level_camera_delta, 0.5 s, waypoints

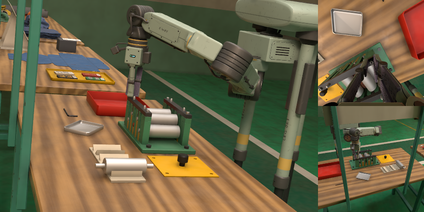R -46 342 1709, 0 100 0, 22 0 98, 14. Base. Camera 474, 3 22 98, 99 -13 0

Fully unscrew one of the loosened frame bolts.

R499500502500638500499
